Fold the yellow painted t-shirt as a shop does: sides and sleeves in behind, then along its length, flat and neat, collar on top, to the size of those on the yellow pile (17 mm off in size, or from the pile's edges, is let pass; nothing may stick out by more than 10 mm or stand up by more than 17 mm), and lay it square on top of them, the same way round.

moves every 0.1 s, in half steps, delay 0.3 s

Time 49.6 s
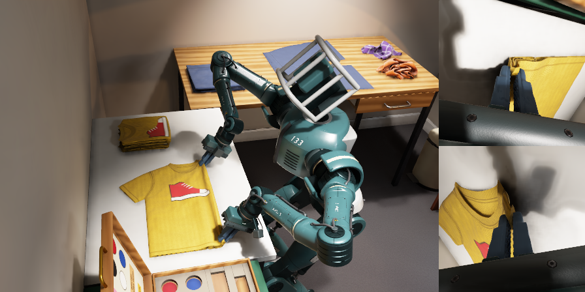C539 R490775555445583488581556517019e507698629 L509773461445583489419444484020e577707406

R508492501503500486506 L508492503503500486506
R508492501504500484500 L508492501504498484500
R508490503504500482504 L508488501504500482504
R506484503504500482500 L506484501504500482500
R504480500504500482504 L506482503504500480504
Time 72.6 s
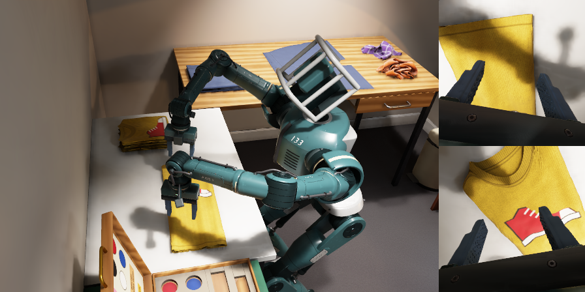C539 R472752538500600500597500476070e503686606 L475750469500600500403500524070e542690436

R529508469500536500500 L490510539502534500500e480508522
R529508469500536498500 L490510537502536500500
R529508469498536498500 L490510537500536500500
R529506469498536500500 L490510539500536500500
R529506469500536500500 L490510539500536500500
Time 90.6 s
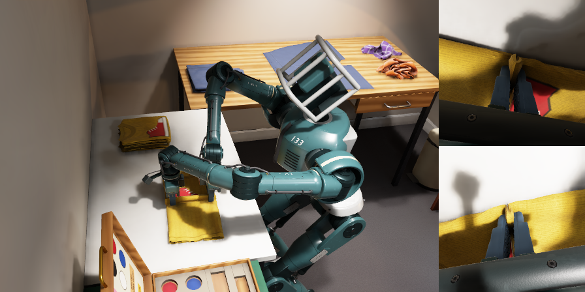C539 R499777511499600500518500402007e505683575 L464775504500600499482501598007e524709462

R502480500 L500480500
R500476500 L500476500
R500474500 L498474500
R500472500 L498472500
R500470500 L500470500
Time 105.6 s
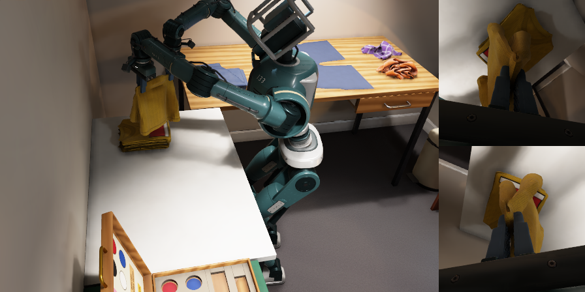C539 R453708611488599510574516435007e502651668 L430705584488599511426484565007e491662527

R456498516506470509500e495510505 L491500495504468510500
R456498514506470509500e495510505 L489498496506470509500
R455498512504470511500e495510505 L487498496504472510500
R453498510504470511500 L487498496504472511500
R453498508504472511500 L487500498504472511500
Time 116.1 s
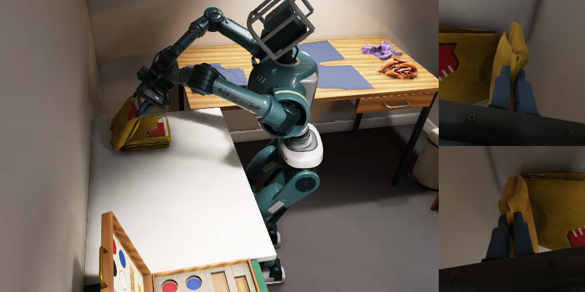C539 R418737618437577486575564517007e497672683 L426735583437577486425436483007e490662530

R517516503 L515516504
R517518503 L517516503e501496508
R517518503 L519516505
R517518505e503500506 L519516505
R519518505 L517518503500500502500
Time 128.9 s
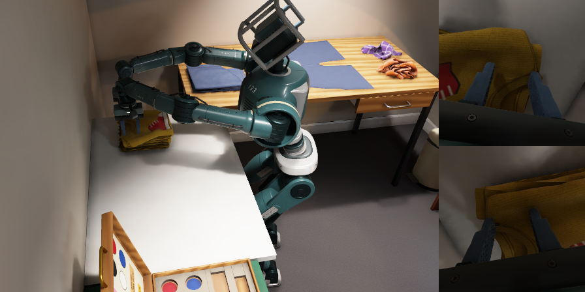C539 R409757613500600500598500522046e477697644 L416755580500600500402500479046e476694535

hold
L500502498
hold
hold
R500500500 L500500500
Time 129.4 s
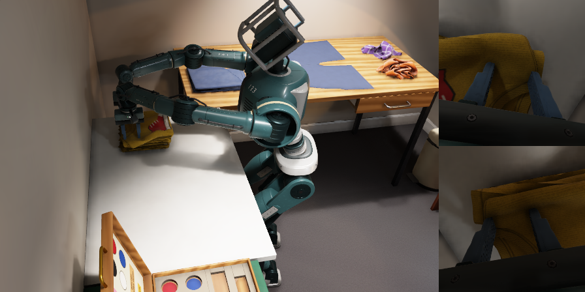C539 R409760612500600500598500522046e477698643 L416759579500600500402500479046e475695534

hold
R500502500 L500502500
hold
R500504500 L500504500
hold
L500502500
R500502500 L500502500
R500504500
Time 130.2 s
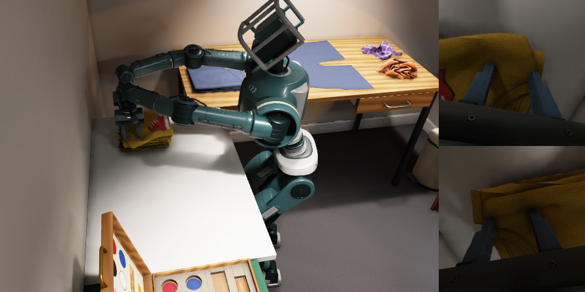C539 R409761612500600500598500522046e477699643 L416759579500600500402500479046e475696534

L500504500
R500502500
R500502500
R500504500 L500502500
hold
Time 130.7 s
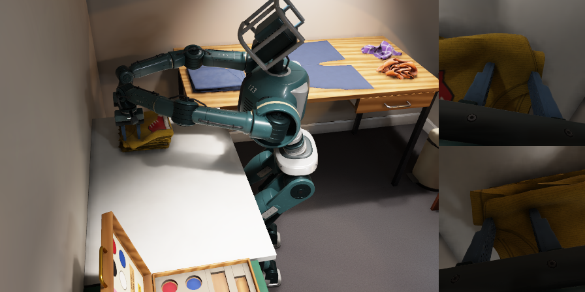C539 R409761612500600500598500522046e477699643 L416760579500600500402500479046e475696534

hold
R500502500 L500502500
hold
R500504500
L500502500
hold
R500502500
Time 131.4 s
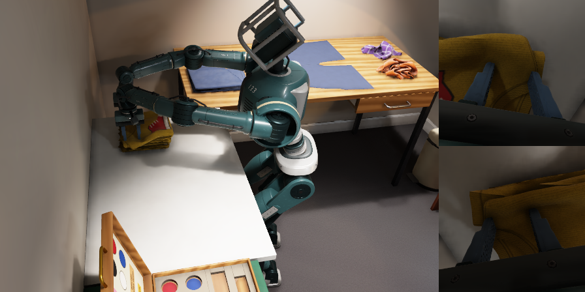C539 R409762612500600500598500522046e477699643 L416760579500600500402500479046e475696534

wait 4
R500502500 L500502500
hold
hold
R498502500 L498502500
hold
R500504500 L500502500
hold
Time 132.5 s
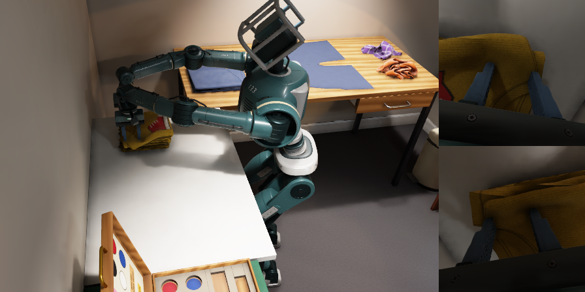C539 R409763612500600500598500522046e477700643 L416761579500600500402500479046e475696534

L500502498
hold
R500502500500500500496 L500502500500500500496
R502502500 L502502502
R502502502500500500496 L502504502500500500495
R502500502 L502502500
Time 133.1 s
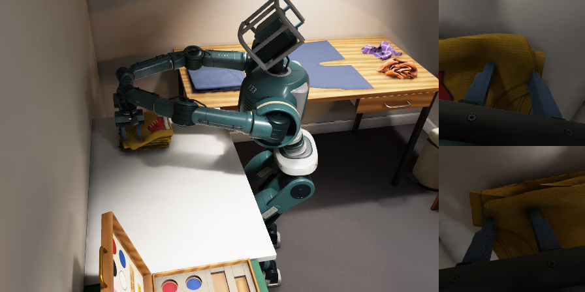C539 R409763612500600500598500522042e477700643 L416761579500600500402500479043e475697534

R502502502500500500496 L504502499500500500496
R502502500 L504502501
R502502502500500500496 L502502502500500500496
R504502501 L502502502
R504504499500500500496 L504502501500500500496
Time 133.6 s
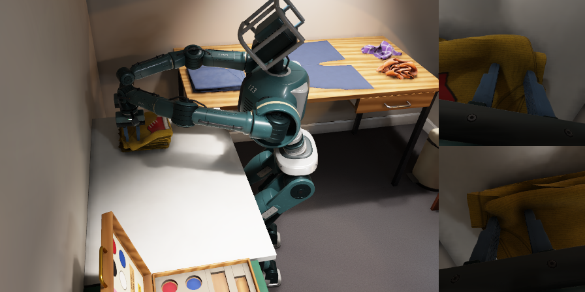C539 R410763612500600500598500522034e477699645 L417762579500600500402500478034e475696533

R502502500 L504504501
R502502502500500500496 L502504500500500500496
R504502501 L502504500
R504502501500500500495 L504502501500500500496
R502502502
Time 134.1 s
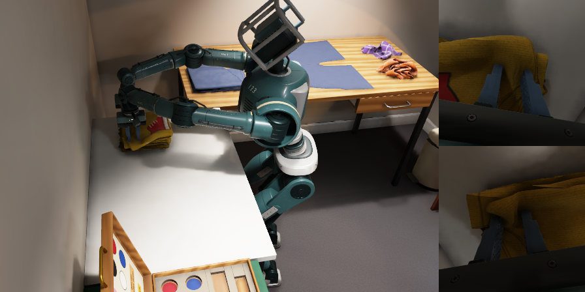C539 R411764613500600500598500522022e477699646 L418762579500600500402500478022e475696532

R502502500500500500496 L502502502500500500496
R504502499
R504502501500500500496 L504502499500500500495
R502502502 L504502499
R502502502500500500495 L502502502500500500495
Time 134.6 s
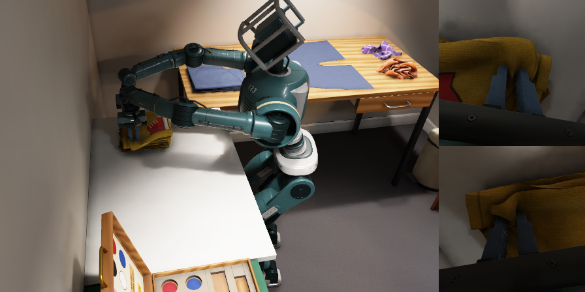C539 R412764613500600500598500522014e477699648 L419763580500600500402500478014e475696532

R502504502500500500495 L502502502
R502504502
hold
L500502500
hold
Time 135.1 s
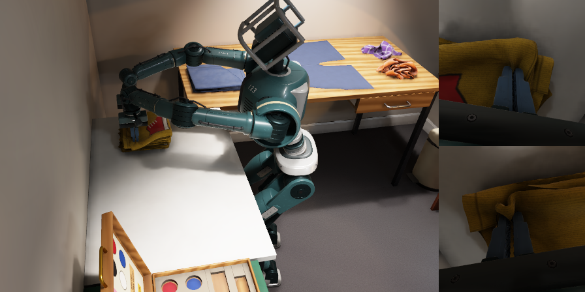C539 R412765613500600500598500522006e477698649 L420763580500600500402500478002e475696531

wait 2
R500498500 L502496500
R502494500 L502490500
R504488501 L502484500
R504484501 L504484501
R504482501 L506482501
R506480501500500498500 L506480501
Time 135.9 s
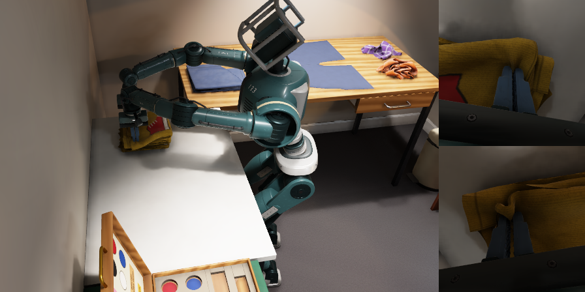C539 R413764613500600500598500522006e477698650 L420762580500600500402500478002e475695531

R509478503 L506478501
R509474503 L509476503
R509472503 L509474503
R511472502 L511472502
R513472502 L513472502
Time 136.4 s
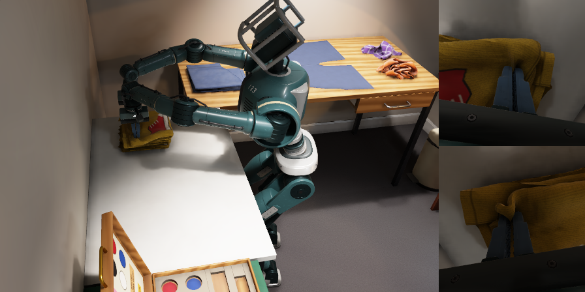C539 R414759614500600500598500521006e478694653 L422757580500600500402500479002e476692529

R513470504 L513470504498500500500
R517470503498500502500 L515470506e508474497
R517468505 L517468505
R519468505500500502500e512470520 L517468503500500502500
R519468505500500502500 L519468503
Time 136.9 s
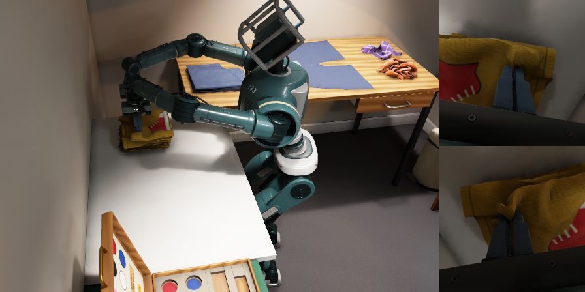C539 R417751614500600500598500521006e480689657 L425749581500600500402499478002e477687528

R519466505 L519466505498500502500
R519466505498500502500 L519464507
R519464505 L519466505498500502500
R519466505500500502500 L519466503
R521464504500500502500 L519466505500500502500
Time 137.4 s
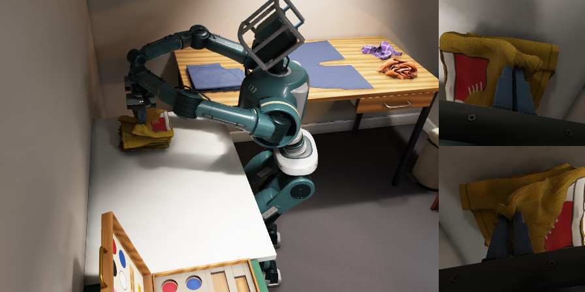C539 R422742616498600499598502521006e483682663 L430740582498600499402498479002e479681525

R523464504 L521464506500500502500
R523464506498500502500e518474519 L521464504498500502500e513470496
R521466506 L521464504498500502500
R521466506498500502500 L521466506501500504500
R519466503501500504500 L519466505
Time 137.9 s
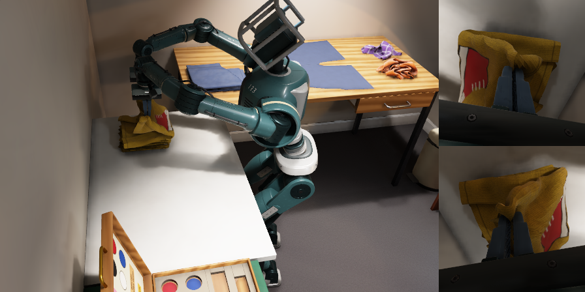C539 R428733617496600499598504521006e487677669 L435731584496600499402496479002e481674524

R515466504501500504500 L513466502498500502500
R511466502 L511466502498500502500
R507468503498500502500 L507468503498500502500
R502468500 L502470502499500504500
R500468500499500504500 L498470500
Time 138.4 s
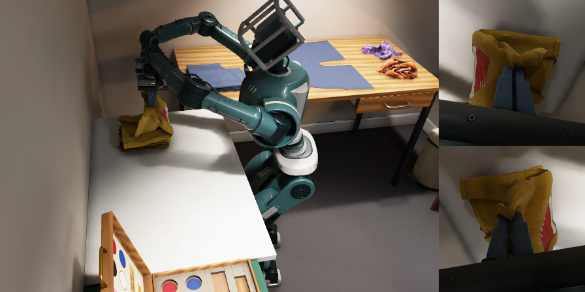C539 R433724618493600499597507521006e490672672 L440721585493600498403493479002e484669523

R496472499 L496470499500500502500
R494474499500500502500e505486491 L494472499500500502500
R493474497498500502500e505484491 L494476499499500504500
R493476497499500504500 L493478497
R492480499 L491478497498500502500
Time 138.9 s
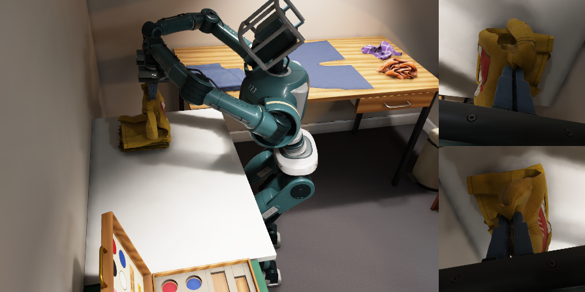C539 R433716618490600498597510521006e491669672 L440713585490599498403490479002e485666524

R492482499500500502500 L491482497500500502500e507488507
R491484497500500502500 L491484497501500504500
R493486497501500504500 L494486499
R494488499 L494488499
hold
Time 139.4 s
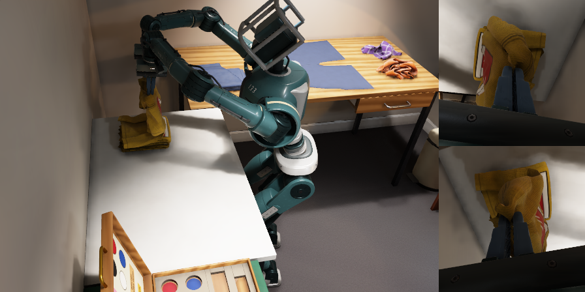C539 R431710618488599497597512521006e492667669 L438708584488599497403487479002e487663525

hold
hold
hold
R500500500
hold
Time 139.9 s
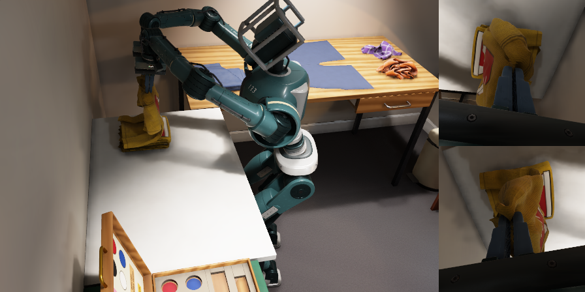C539 R430708617487599497597514521006e492667669 L437706584487599497403486479002e487663526

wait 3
R500494500e500492500 L500494500e500494502
R500482500e500480500 L500482500e500482502
R500466500e500468500 L500466500e500468502
R500454500e500460500 L500454500e500458502
R500448500e500454498 L500448500e501454504
R500450500e502454498 L500450500e500456502
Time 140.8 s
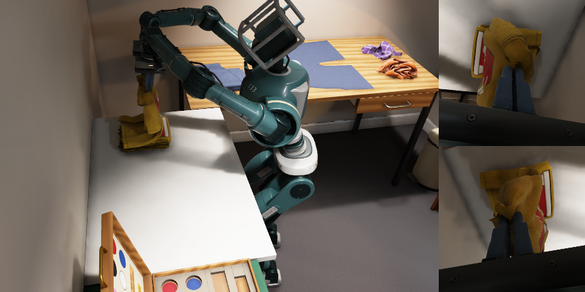C539 R430705617487599497597514521006e492663669 L437703584487599497403486479002e487659526

R500456500e500456500 L500456500e500458502
R500460500e500460502 L500460500e500460500
R500460500e500460502 L500462500e500460500
R500462500e500460502 L500462500e500460500
R500460500e500458502 L500460500e500458500
